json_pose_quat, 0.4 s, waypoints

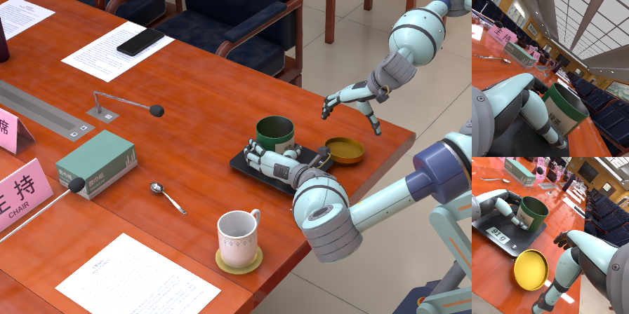R 472 37 848, 0 0 -100, 99 11 0, 96, tips 15 -25 116, 21 119 116, 4 119 117, -13 119 114. L 602 186 817, 61 -75 -26, -79 -60 -13, 96, tips 15 15 121, 21 -105 124, 4 -109 124, -13 -109 120. Camera -331 1417 2041, 51 -59 -63, -78 -62 -5
{"right": {"position": [0.472, 0.037, 0.848], "rotation": [0.000, 0.668, 0.744, 0.001], "gripper": 0.096, "thumb": [0.015, -0.025, 0.116], "index": [0.021, 0.119, 0.116], "middle": [0.004, 0.119, 0.117], "ring": [-0.013, 0.119, 0.114]}, "left": {"position": [0.602, 0.186, 0.817], "rotation": [0.225, 0.692, -0.387, 0.567], "gripper": 0.096, "thumb": [0.015, 0.015, 0.121], "index": [0.021, -0.105, 0.124], "middle": [0.004, -0.109, 0.124], "ring": [-0.013, -0.109, 0.120]}}

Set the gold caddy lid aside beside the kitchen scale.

{"right": {"position": [0.467, 0.032, 0.838], "rotation": [0.000, 0.674, 0.739, -0.002]}, "left": {"rotation": [0.224, 0.691, -0.387, 0.568], "index": [0.021, -0.110, 0.122], "ring": [-0.013, -0.110, 0.120]}}
